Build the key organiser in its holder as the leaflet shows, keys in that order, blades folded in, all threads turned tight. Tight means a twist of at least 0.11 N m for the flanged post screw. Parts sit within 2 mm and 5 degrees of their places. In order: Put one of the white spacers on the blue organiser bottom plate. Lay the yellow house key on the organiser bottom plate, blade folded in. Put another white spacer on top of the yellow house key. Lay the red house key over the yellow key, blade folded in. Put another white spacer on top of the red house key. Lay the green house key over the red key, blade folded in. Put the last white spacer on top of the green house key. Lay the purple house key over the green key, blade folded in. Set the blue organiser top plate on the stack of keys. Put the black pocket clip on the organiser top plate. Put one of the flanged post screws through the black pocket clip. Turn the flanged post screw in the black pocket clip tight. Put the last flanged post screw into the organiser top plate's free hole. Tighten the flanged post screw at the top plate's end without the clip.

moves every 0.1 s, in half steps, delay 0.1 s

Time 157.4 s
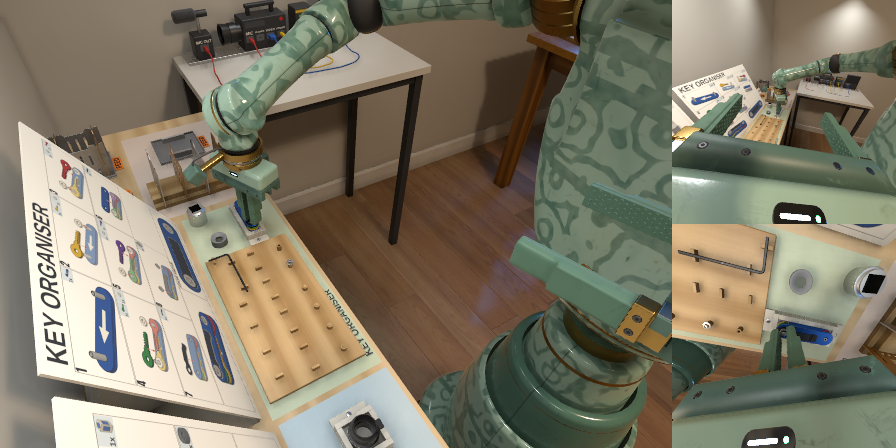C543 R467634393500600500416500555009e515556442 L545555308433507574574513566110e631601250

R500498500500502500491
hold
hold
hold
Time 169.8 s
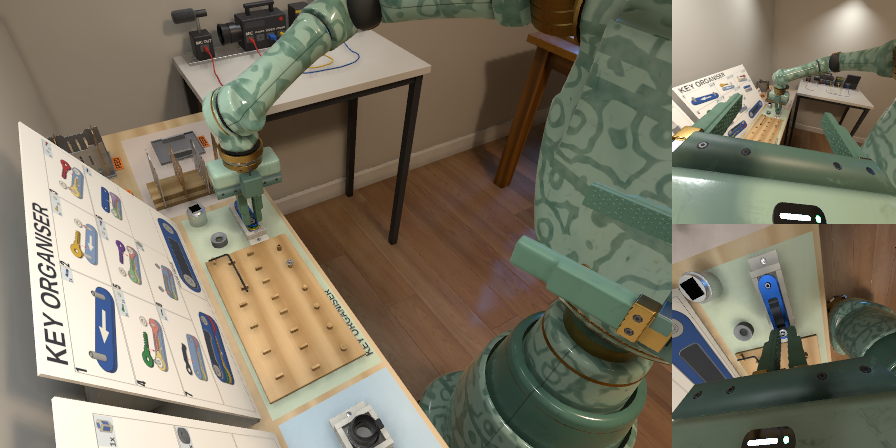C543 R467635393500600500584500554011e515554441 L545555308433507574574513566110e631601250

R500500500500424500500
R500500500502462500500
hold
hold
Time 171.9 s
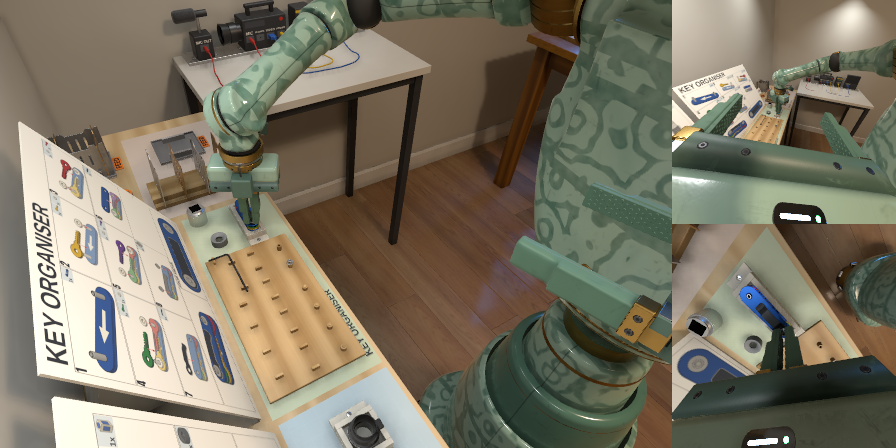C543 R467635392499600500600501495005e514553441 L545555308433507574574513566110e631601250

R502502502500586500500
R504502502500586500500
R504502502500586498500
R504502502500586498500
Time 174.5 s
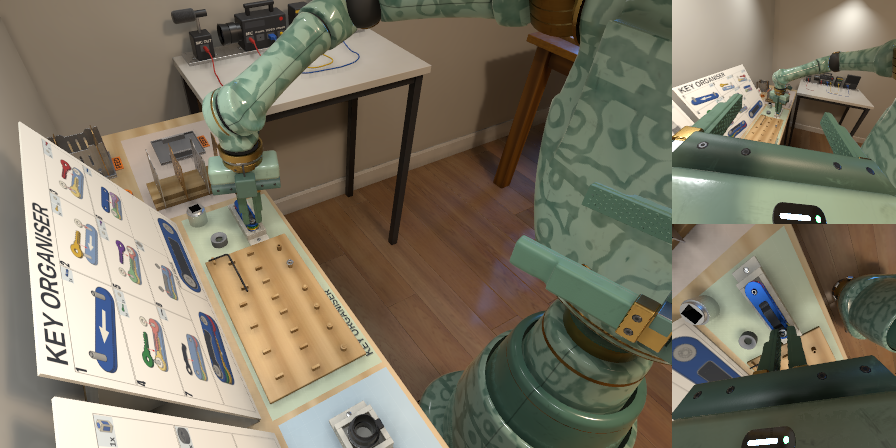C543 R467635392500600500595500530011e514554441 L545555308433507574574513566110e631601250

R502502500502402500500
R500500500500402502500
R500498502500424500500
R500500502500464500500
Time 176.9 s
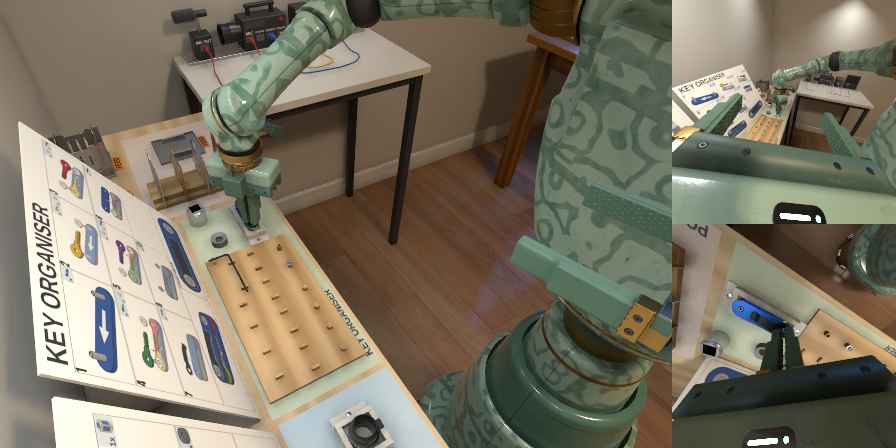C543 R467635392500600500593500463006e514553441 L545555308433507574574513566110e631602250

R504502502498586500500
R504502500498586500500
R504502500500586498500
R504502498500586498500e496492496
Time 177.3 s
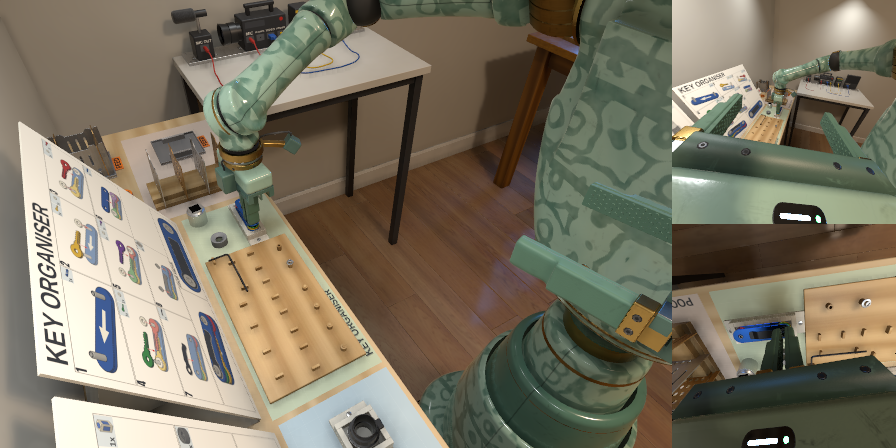C543 R467635393499600500551500414005e514553441 L545555309433507574574513566110e631602250

R502502498500580500510
R502502500500550500508
hold
hold
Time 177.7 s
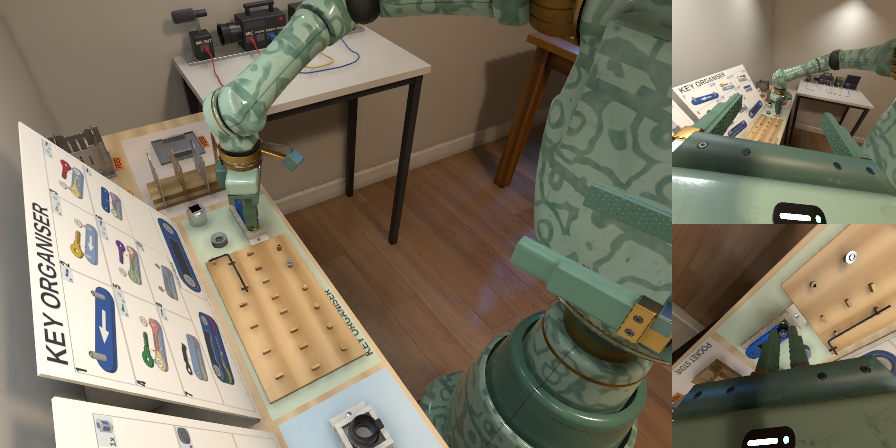C543 R467635393500600500507500400013e514552441 L545555308433507574574513566110e631602250

hold
hold
R502502500498500500503
R502502500498500500503
R502502502500476498495
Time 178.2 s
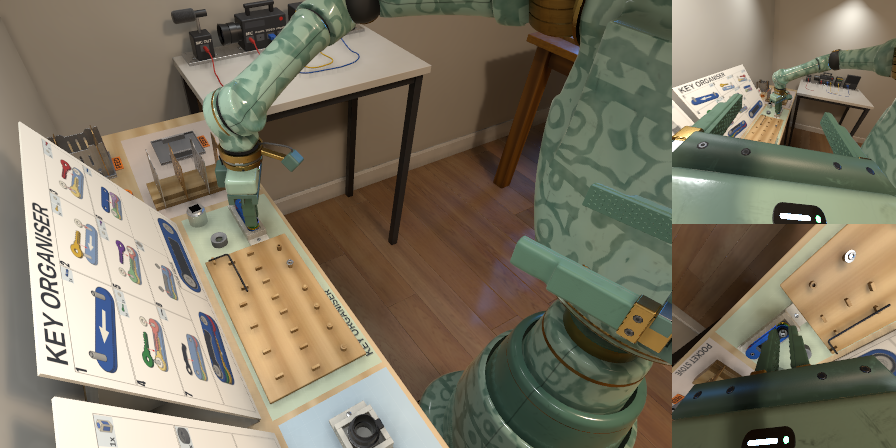C543 R467635392499600500507500400016e514552441 L545555308433507574574513566110e631602250

R502500502502436498500
R500500500500410500500
R500500498500402500500
R500500500500400500500
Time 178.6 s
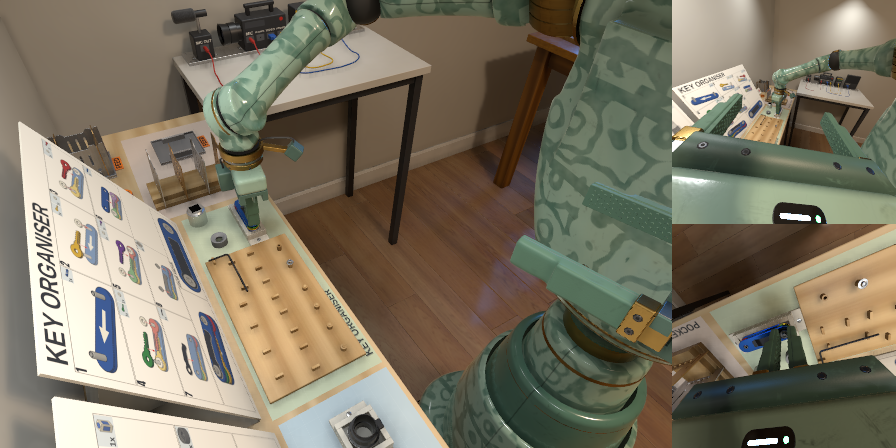C543 R467635393500600500545500411011e514552441 L545555308433507574574513566110e631602250

R500500500500400500500
R498500500500402500500
R500500500500402500500
R500498498500402500500
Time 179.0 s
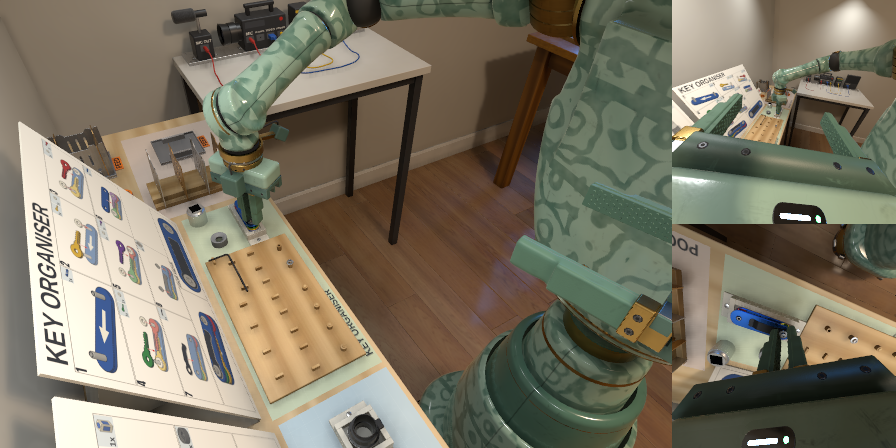C543 R467635393500600500594499465011e514554441 L545555308433507574574513566110e631602250

R500498500500402500500e498496498
R500500500500402500500
R500500500500402502500
R502500500500402502500
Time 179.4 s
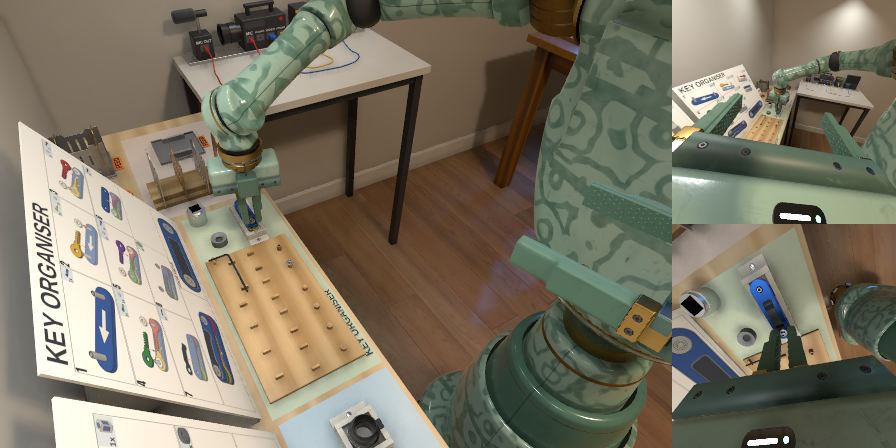C543 R467635393501600500592499538011e514554441 L545555308433507574574513566110e631601250

R502500502502402500500
R500500500502424500500
R500500500500464500500
R500500500500490500500
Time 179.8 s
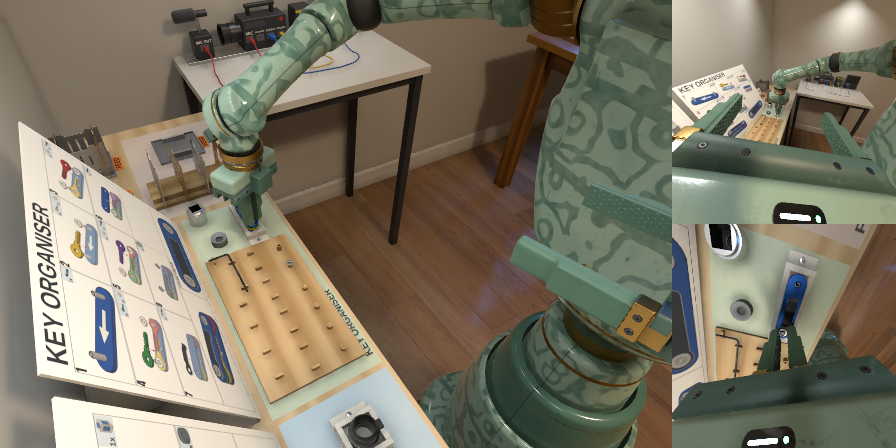C543 R467635393500600501548499588011e515555441 L545555308433507574574513566110e631601250

hold
hold
hold
R500500500498500500489
hold
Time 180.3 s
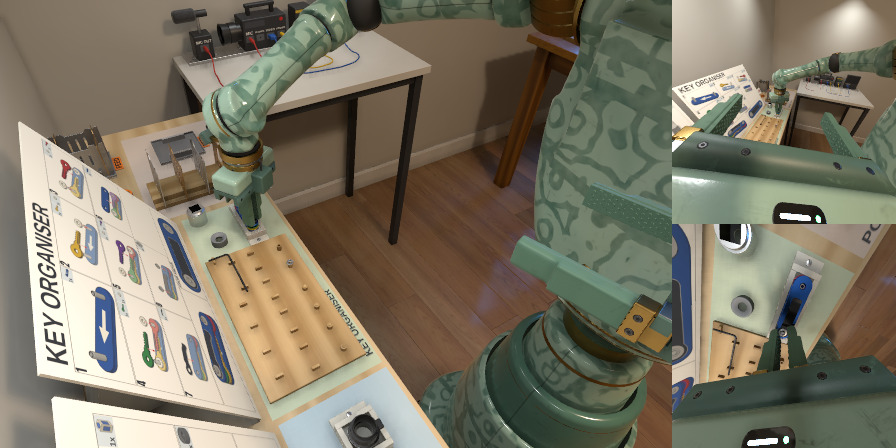C543 R467635393500600501544499590011e515555441 L545555308433507574574513566110e631601250

R500500500500500500500
hold
hold
hold
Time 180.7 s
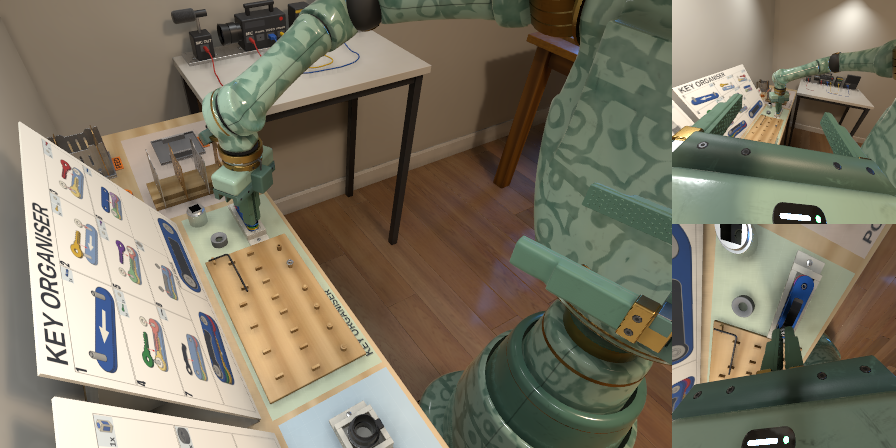C543 R467635392500600500543500590005e515555441 L545555308433507574574513566110e631601250

R500500502500520500500
R500500500500554500500
R502500502500578500500
R502500502500586500500
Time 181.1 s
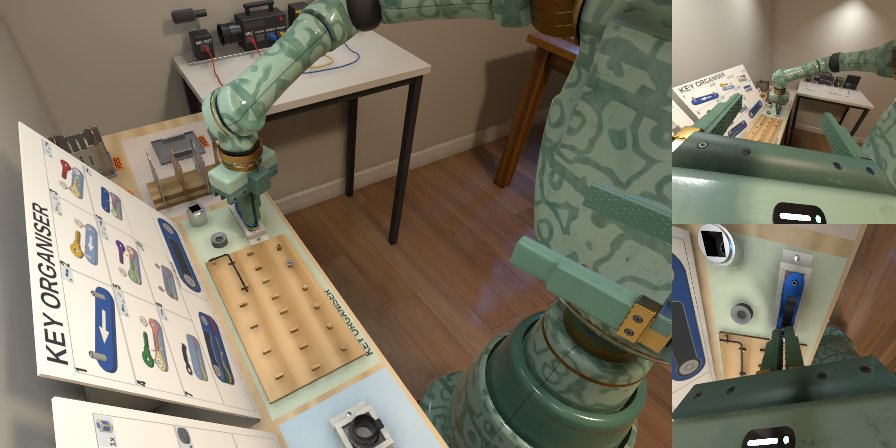C543 R467635392500600500566500575006e515555441 L545555308433507574574513566110e631601250

R500502502500586500500
R500502500500586500500
R502500500500586500500e496494496
R502500500500586500500
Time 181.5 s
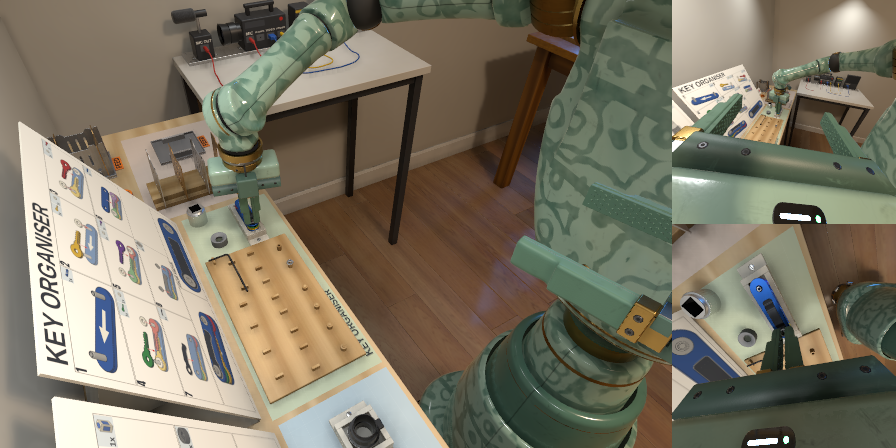C543 R467635392500600500598500520005e515554441 L545555308433507574574513566110e631601250

R502502502500586500500
R502502502500586498500
R502502502500586498500
R504502502500586500500
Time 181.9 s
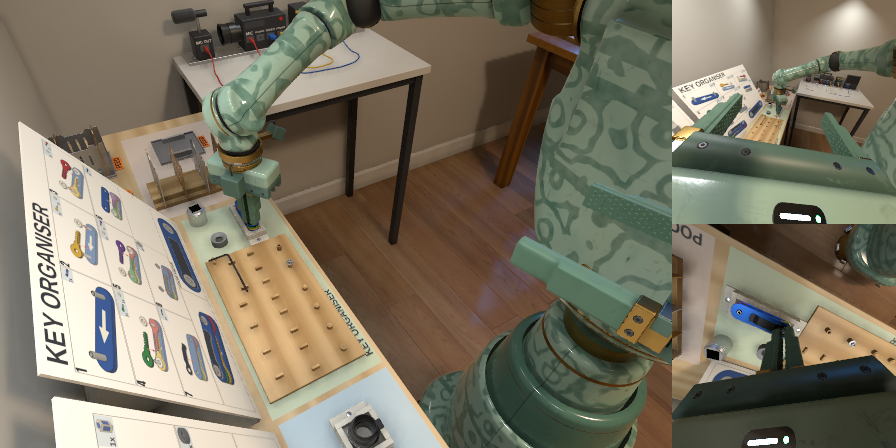C543 R467635392500600500590500456006e514553441 L545555308433507574574513566110e631601250

R504502502500588500500
R504502502498586498500
R504502500498586498500e496492498
R504502500500586498500
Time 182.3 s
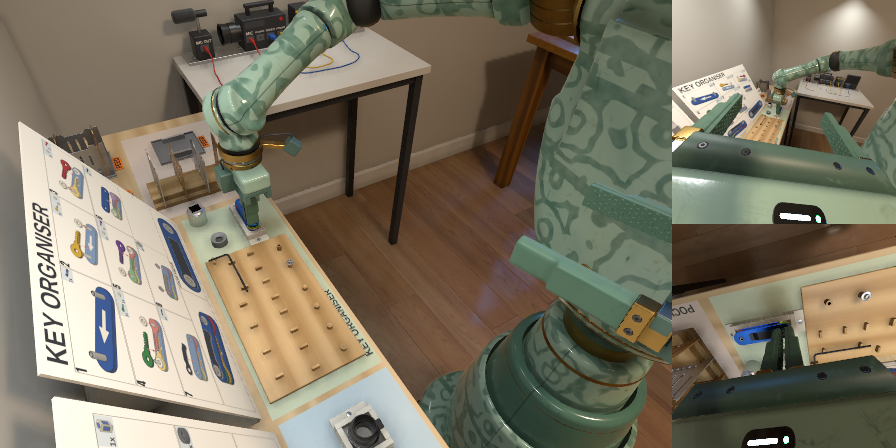C543 R467635393500600500544500410005e514553441 L545555308433507574574513566110e631601250

R504502500500566498510
R504502500500532500507
R504502502500508500500
R502502500
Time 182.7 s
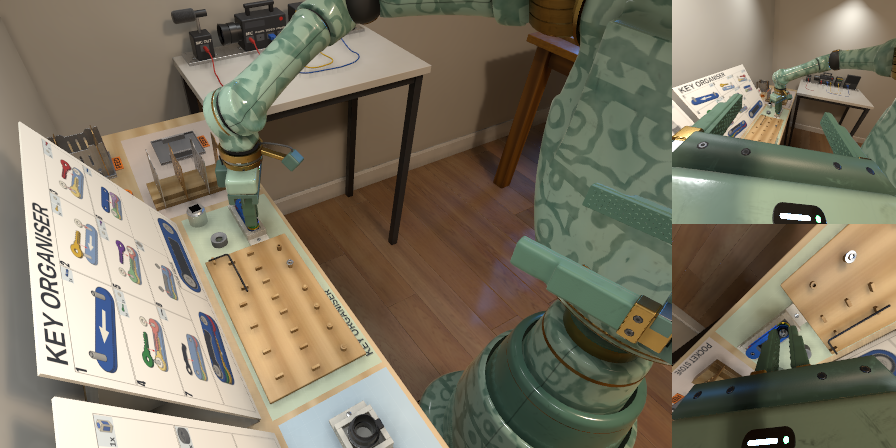C543 R467635393499600500507500400013e514552441 L545555308433507574574513566110e631602250

hold
hold
hold
R502498500
R502492498500496500500
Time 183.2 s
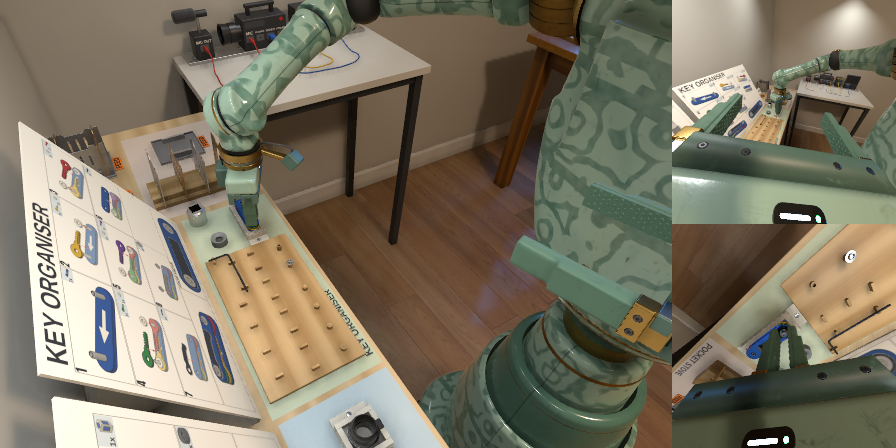C543 R467635393500600500507500400013e514552441 L545555308433507574574513566110e631602250

R504484496500484500500
R506480494500472500500
R509482491500456500500
R511484487500442500500
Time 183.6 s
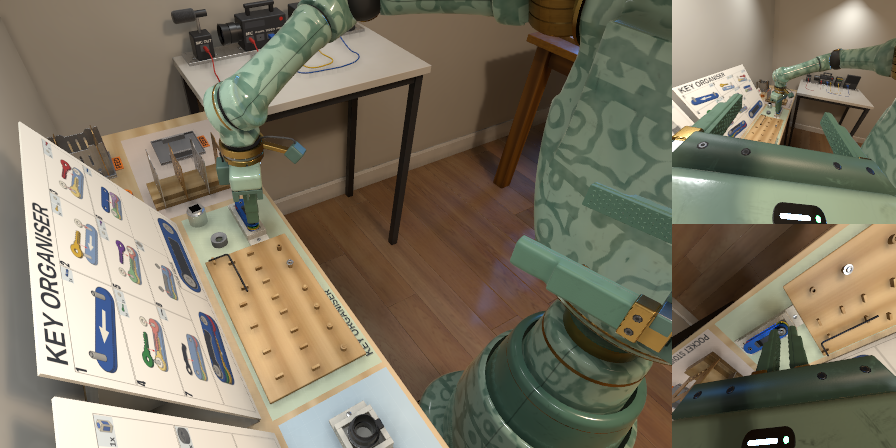C543 R468632391500600500523500403013e514551442 L545555308433507574574513566110e631602250

R513488485500436498500
R513490485500434498510
R513494485500434500500
R515496485500432500500
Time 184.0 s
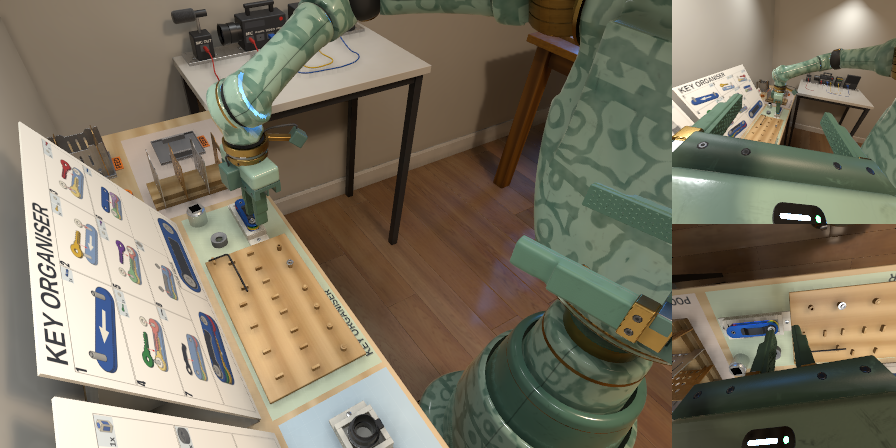C543 R471629388500600499566499425023e514551442 L545555308433507574574513566110e631602250

R515496485500432500500
R513498485500432500500
R513498485502432500500
R515498485502434500500
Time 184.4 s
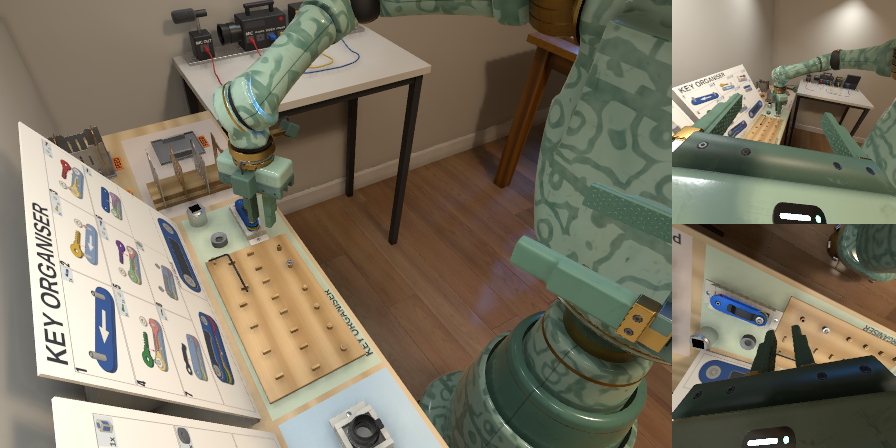C543 R474629385500600500595500467023e514552442 L545555308433507574574513566110e631602250

R515498485500434500500e498498496
R513500485500432500500e498498496
R513500485500432500500e498502494
R515502485500432500500e498504496
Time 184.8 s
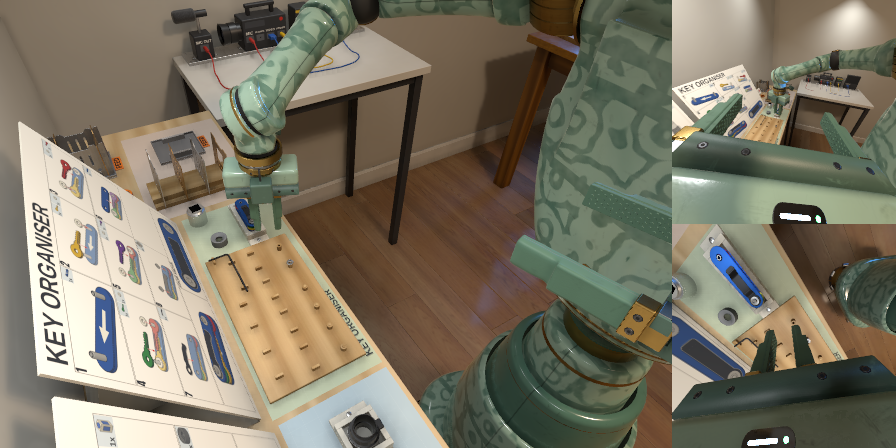C543 R477629382500600500598500518023e513552440 L545555308433507574574513566110e631601250

R513500485500434500500
R513500485500434500500
R513502485500434500500
R515502485500432500500
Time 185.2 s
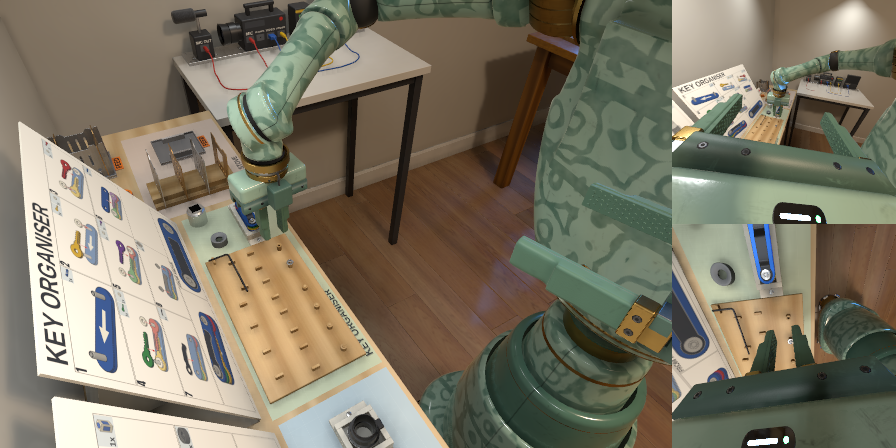C543 R479629378500600500577500564023e513553440 L545555308433507574574513566110e631602250

R515502485500432500500
R513504485500432500500
R513508487500434500500
R513508487500434500500
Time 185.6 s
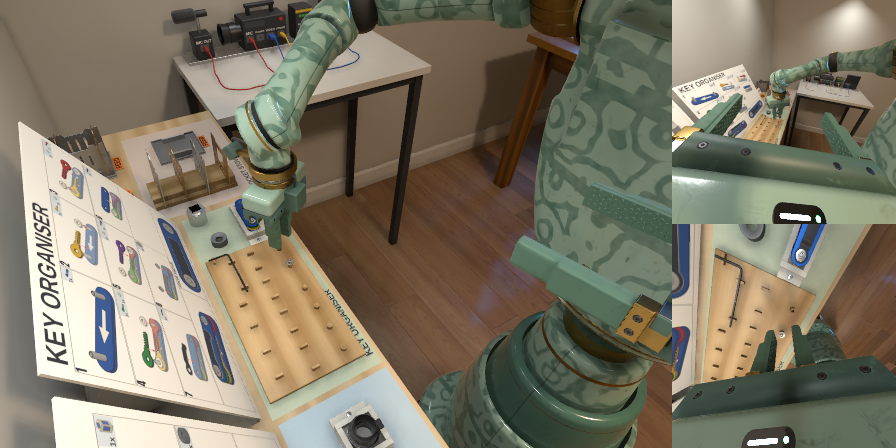C543 R482630375500600500534500594023e513555438 L545555308433507574574513566110e631602250

R513510485500434500500
R513514485500438500500
R511516489500452500500
R507516491500466500500
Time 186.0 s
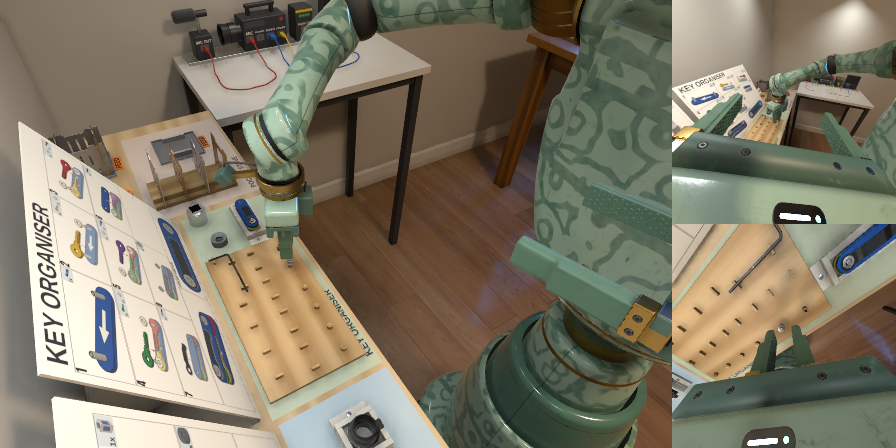C543 R485633372500600500488500599023e512557436 L545555308433507574574513566110e631602250

R506514496500480500500
R502510500500492500500
hold
R500500500
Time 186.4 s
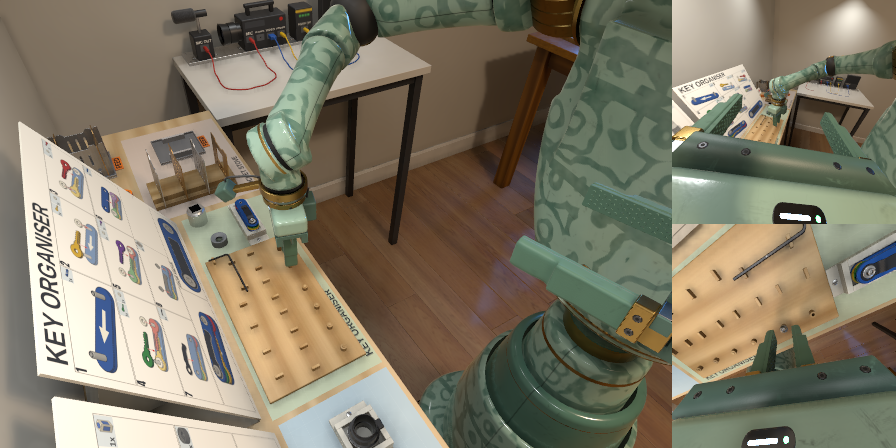C543 R486636371500600500475500597023e512559435 L545555308433507574574513566110e631602250

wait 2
R500504500500500500488
R500510502
R502514502
R502514500
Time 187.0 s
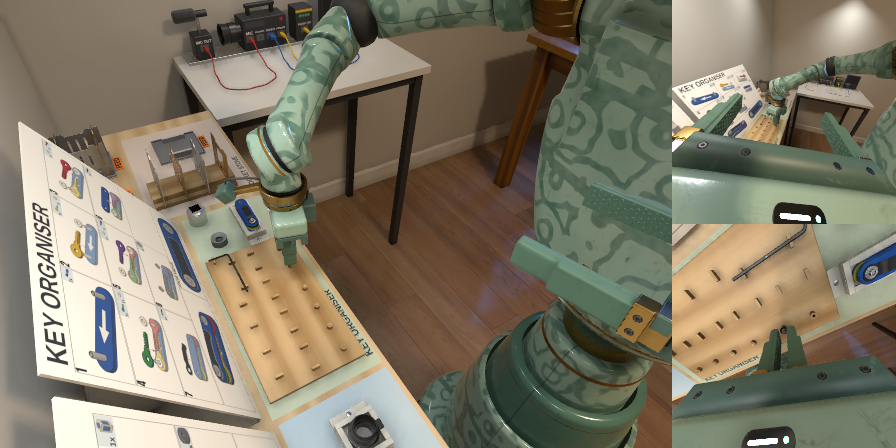C543 R486637371500600500475500597011e512559435 L545555308433507574574513566110e631602250

R502510500
R500506500
hold
hold
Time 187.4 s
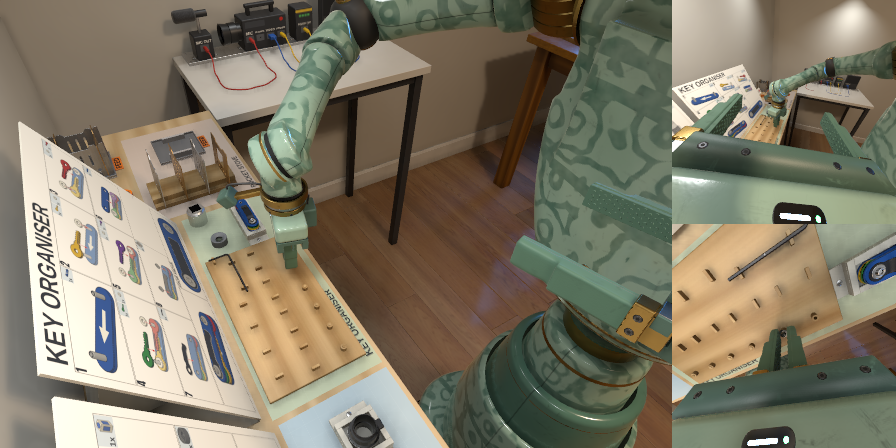C543 R486639371500600500475500597011e512560435 L545555308433507574574513566110e631602250

R500502500500500500489
hold
hold
hold
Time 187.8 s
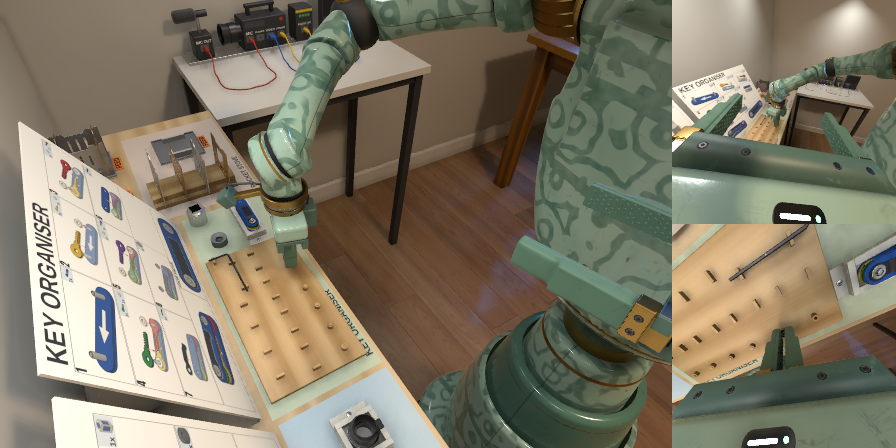C543 R486639371500600500475500597006e512560435 L545555308433507574574513566110e631602250

hold
R500500502
R500494502
R500482502
R498472504
R489468519
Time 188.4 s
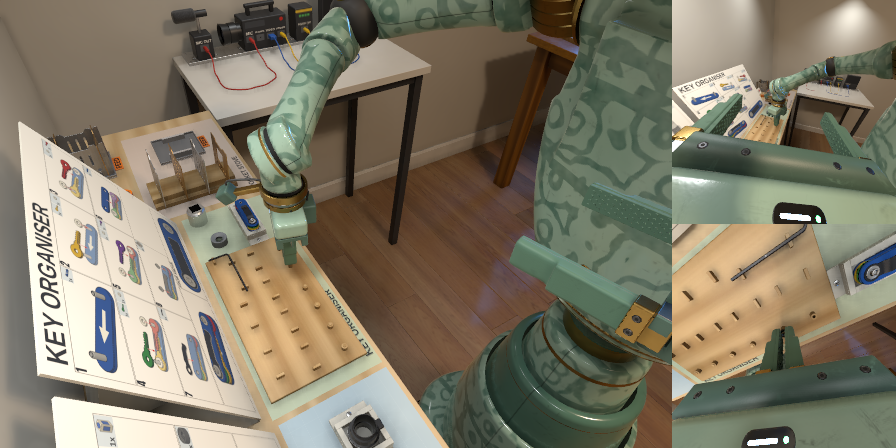C543 R486636371500600500475500597006e512560435 L545555308433507574574513566110e631602250

R479470536
R468480555
R459490571
R454494582
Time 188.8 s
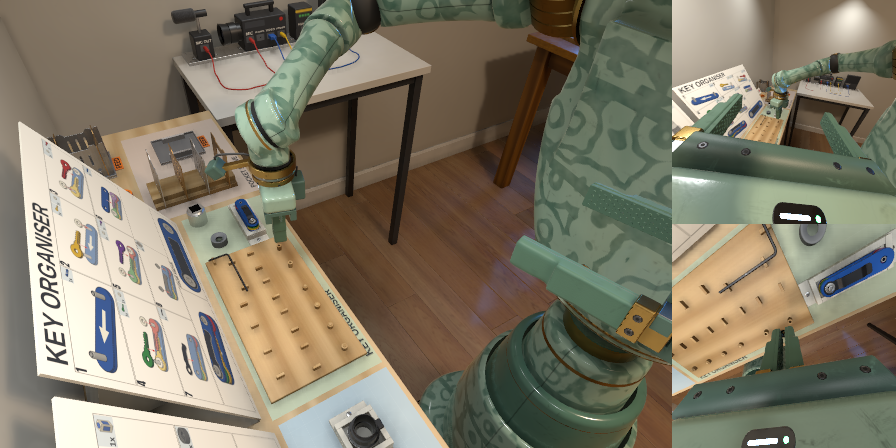C543 R480631381500600500475500597006e514556440 L545555308433507574574513566110e631602250

R450496584
R450496582
R454498578
R463502565e505488510
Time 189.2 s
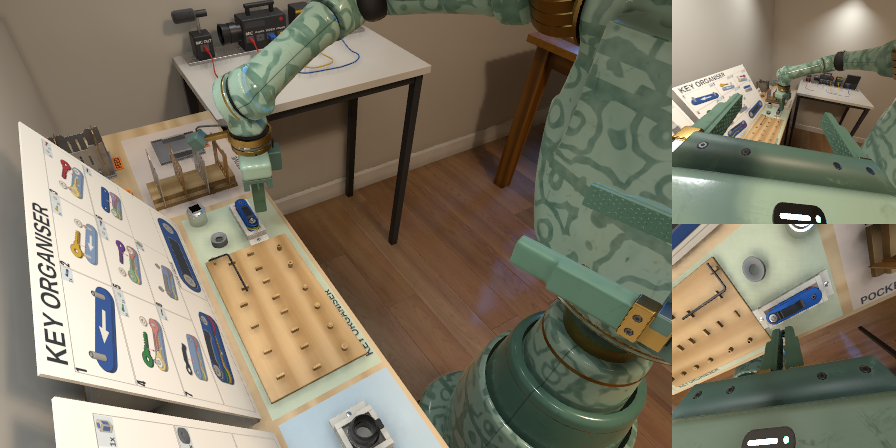C543 R469631399501600500475500597006e518552447 L545555308433507574574513566110e631602250

R474506548
R484506527
R493506511
R498502502
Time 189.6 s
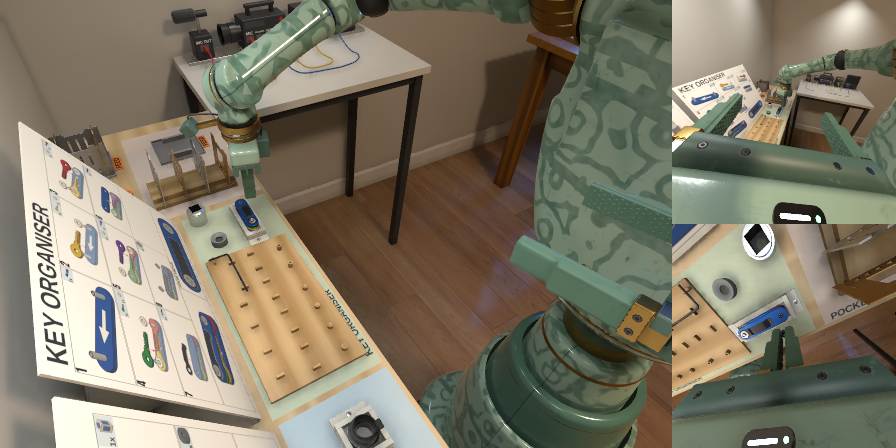C543 R464632408500600500475500597006e519551448 L545555308433507574574513566110e631601250

hold
hold
R498500498
R492502497
R486504495
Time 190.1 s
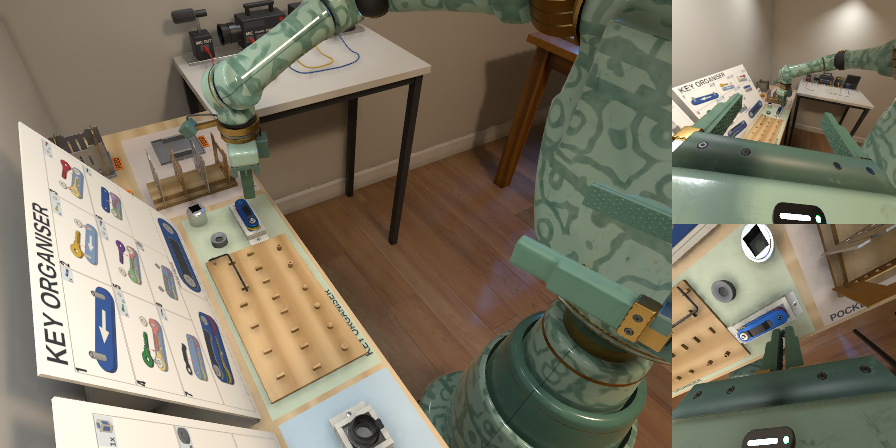C543 R464632407500600500475500597006e519551448 L545555308433507574574513566110e631601250

R483504493
R486504495
R490504497
R496504498
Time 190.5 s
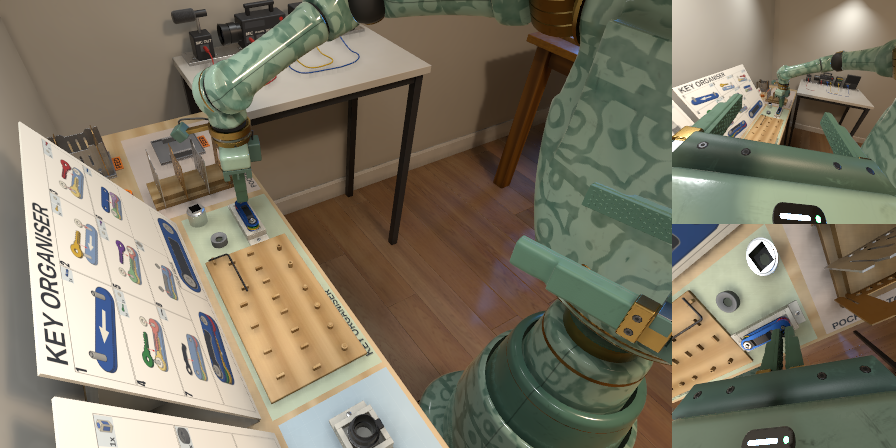C543 R460634406500600500475500597006e517553445 L545555308433507574574513566110e631601250

R498504500
R500504500
R502506500
hold
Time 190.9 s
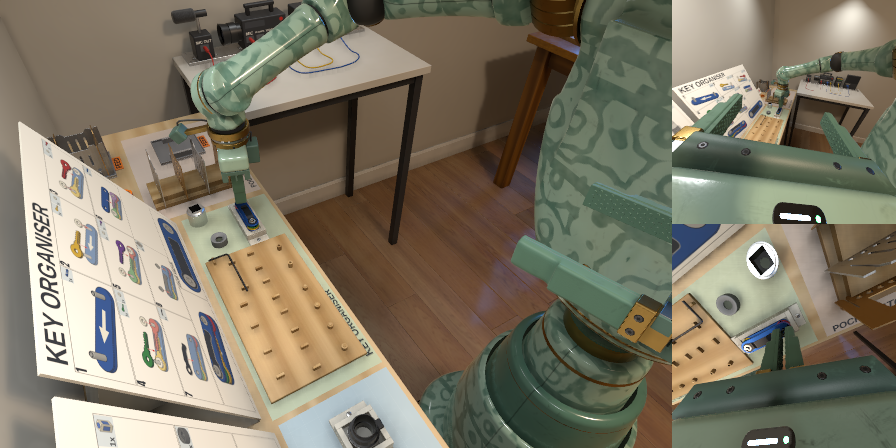C543 R460634406500600500475500597006e516554444 L545555308433507574574513566110e631601250

hold
hold
hold
hold
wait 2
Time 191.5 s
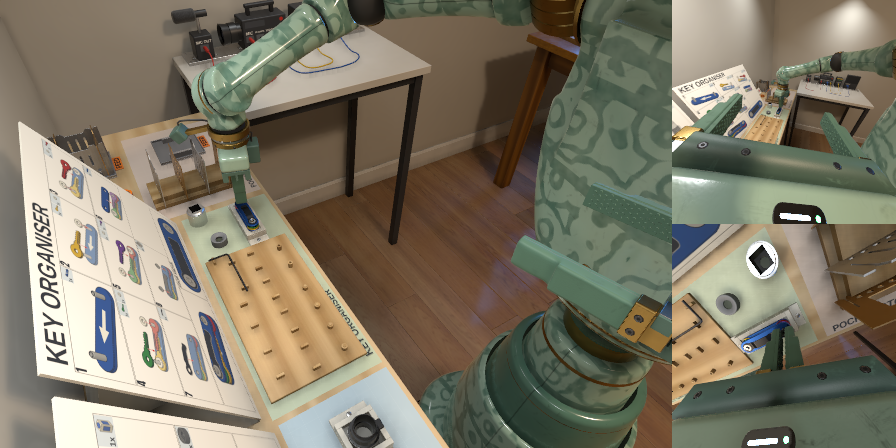C543 R460634406500600500475500597006e516554444 L545555308433507574574513566110e631601250

hold
R500504498
R498504498
hold
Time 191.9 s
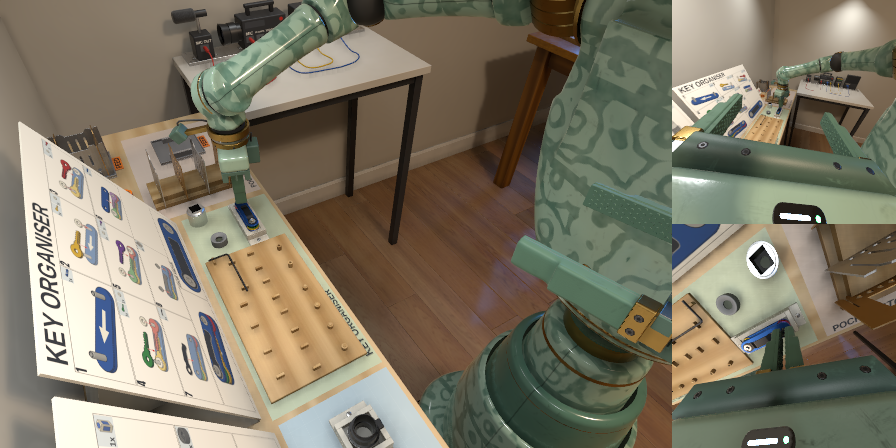C543 R460634406500600500475500597006e516554444 L545555308433507574574513566110e631601250

R498502500
hold
hold
R502502500
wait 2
R502504498
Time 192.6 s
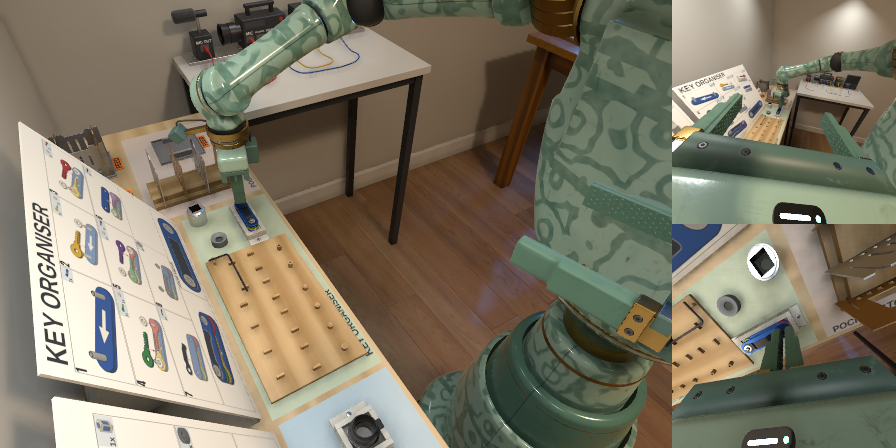C543 R459634406500600500475500597006e516554444 L545555308433507574574513566110e631601250

hold
R500504498
R500504500
R500506500
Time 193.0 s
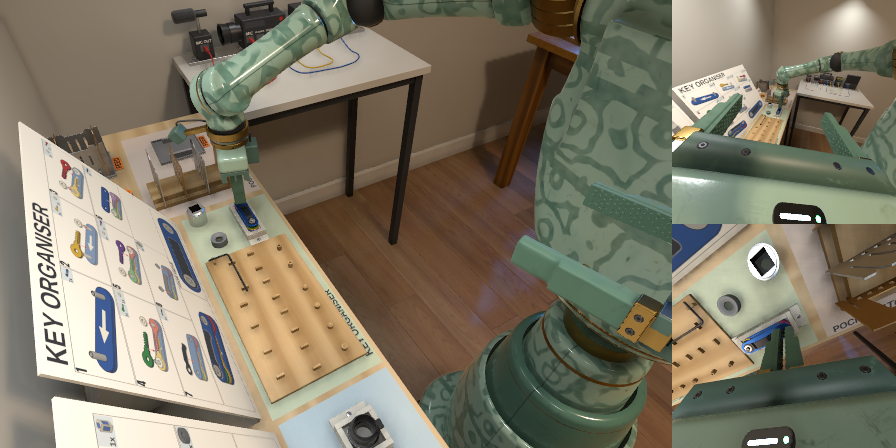C543 R459634406500600500475500597006e516554444 L545555308433507574574513566110e631601250

R502508502
hold
hold
R500506500
R498504500
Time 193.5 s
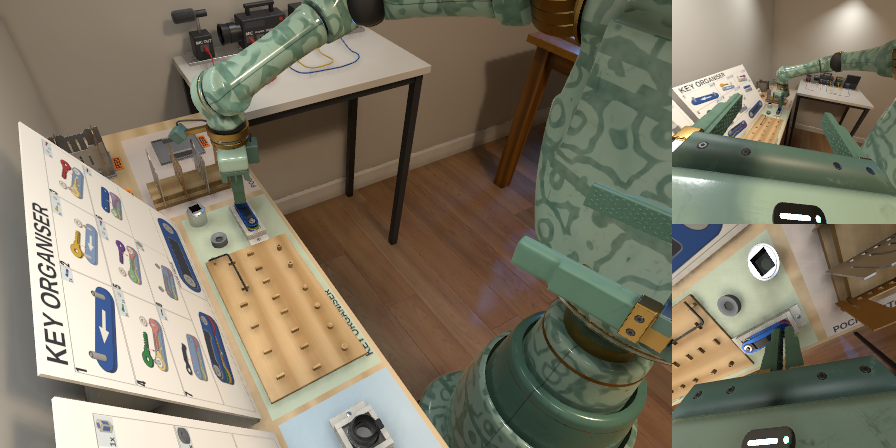C543 R459634406500600500475500597006e516554444 L545555308433507574574513566110e631601250

hold
R500502502
R502502504
hold
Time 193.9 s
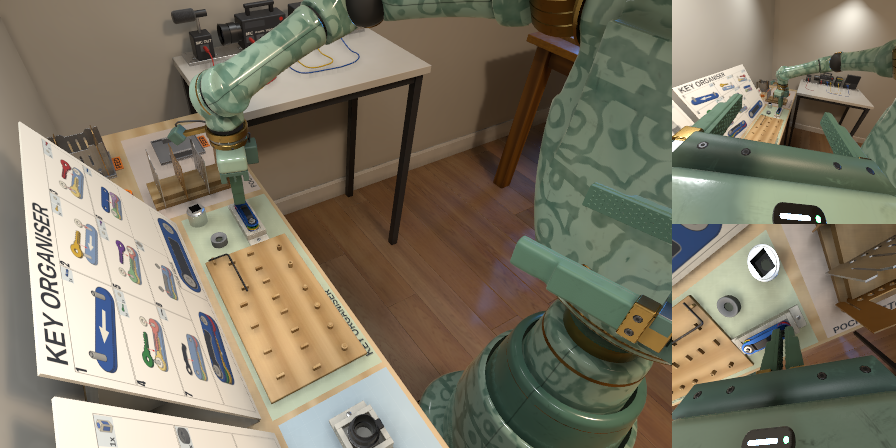C543 R459635406500600500475500597006e516554443 L545555308433507574574513566110e631601250

R504498500
R504500500
R504500498
hold
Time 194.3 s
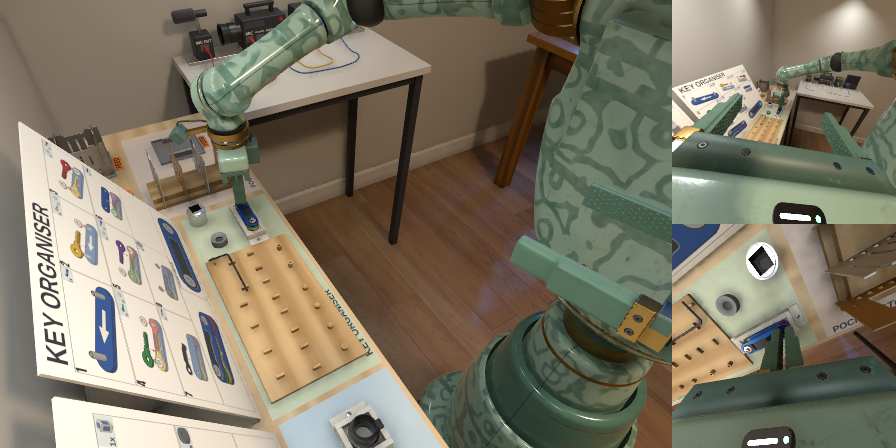C543 R459635406500600500475500597006e516554444 L545555308433507574574513566110e631601250

R502500498
R500500496
hold
R498500498
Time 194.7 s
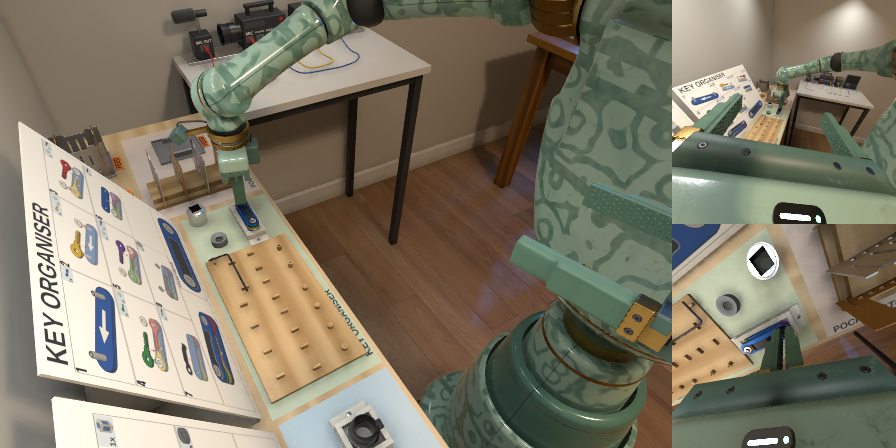C543 R459635406500600500475500597006e516554444 L545555309433507574574513566110e631601250

R500500500
R502502502
hold
R502504500
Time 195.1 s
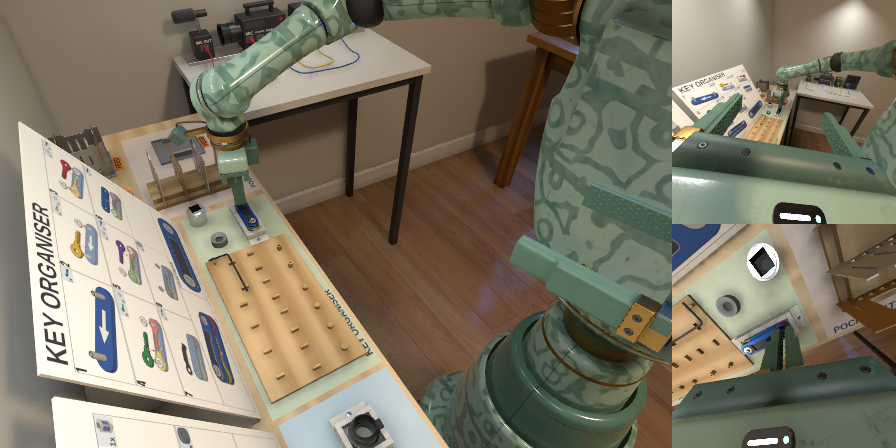C543 R459635406500600500475500597006e516554443 L545555308433507574574513566110e631601250

hold
hold
hold
R502504500500542500500
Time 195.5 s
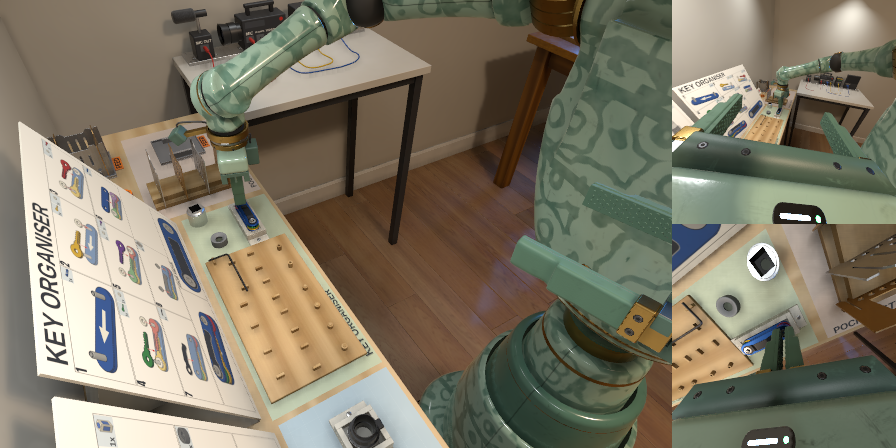C543 R459635406500600500475500597006e516554443 L545555308433507574574513566110e631601250

R502504500500584500500
R502504500500598500500
R502504500500598500500
R502504500500600500500
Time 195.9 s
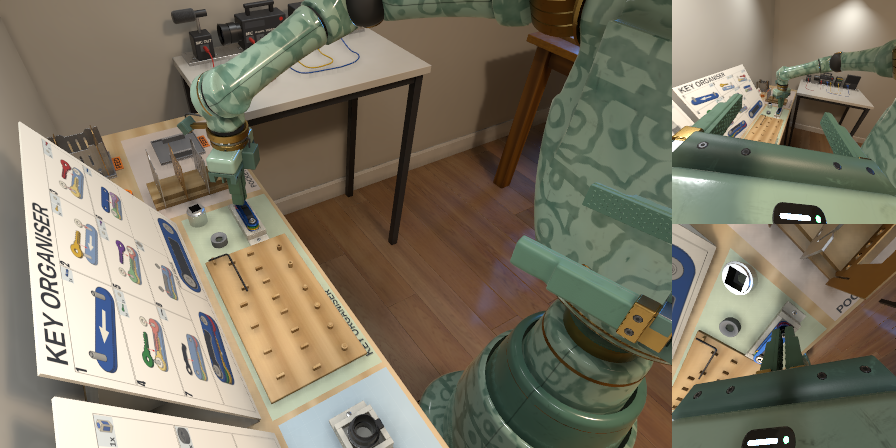C543 R459635406500600500524500597006e516554443 L545555308433507574574513566110e631601250

R502504500500600500500
R502502500498600500500e496492498
R502502500498600500500
R502502498500600498500
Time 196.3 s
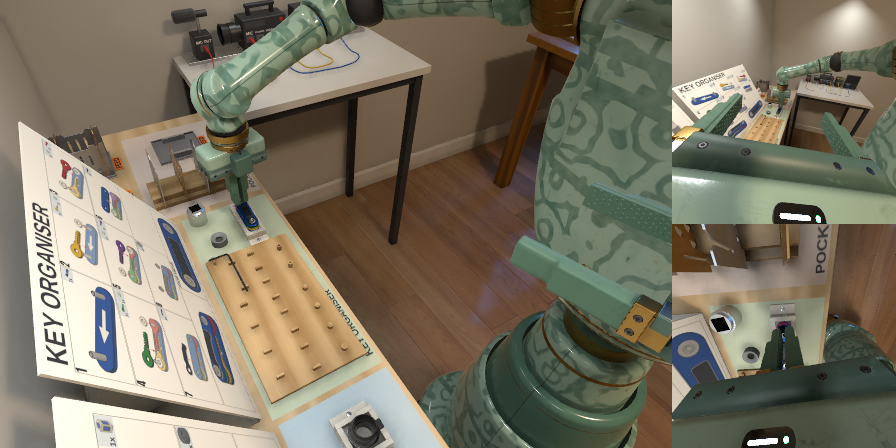C543 R459635406500600500584500555006e516553443 L545555308433507574574513566110e631601250

R502502498500600498500
R502502498500600500500
R502502498498600500500
R502502498498600500500
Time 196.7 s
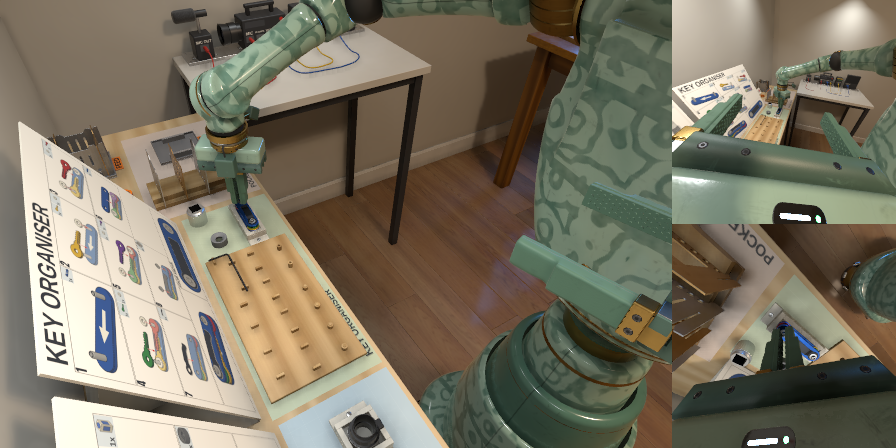C543 R459635406500600500599500483006e515553443 L545555309433507574574513566110e631601250

R502502498500600500500
R502502498500600500500e496492496
R500502498498600500500
R500504498498600500500
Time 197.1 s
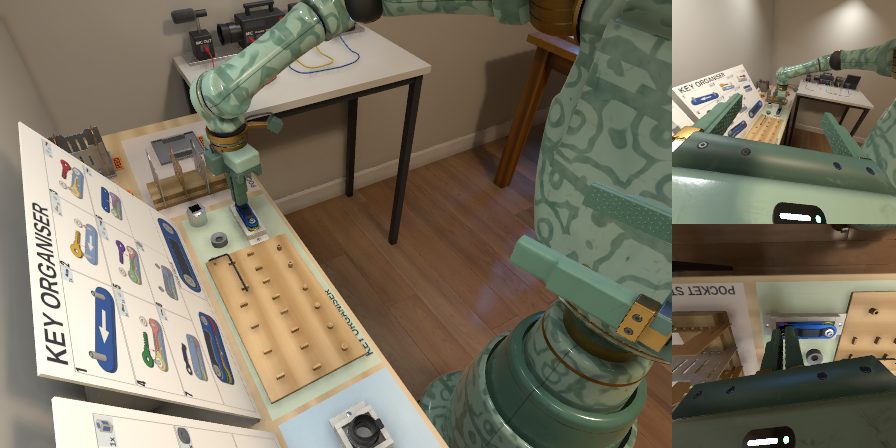C543 R459635406500600500560500420006e515552443 L545555309433507574574513566110e631601250

R502504498498600500500
R502504498498602500500
R502504498500594500500
R502504498500558500500
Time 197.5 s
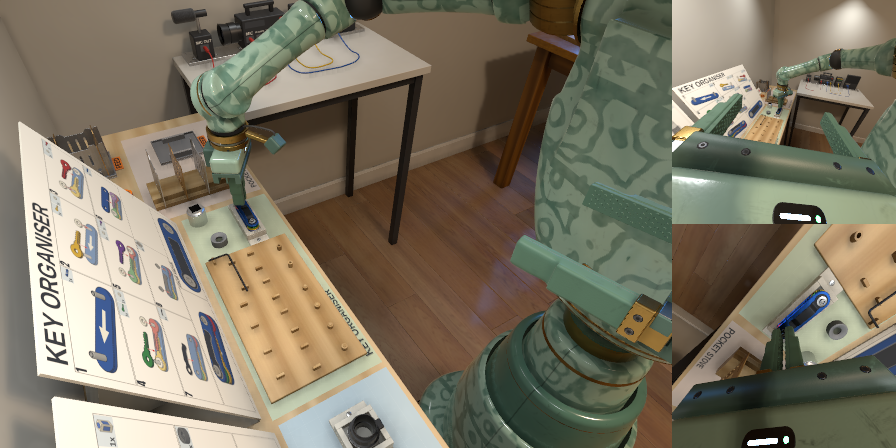C543 R459635406500600500488500401006e515551443 L545555309433507574574513566110e631601251

hold
hold
hold
R502502498
R502500498500500500510
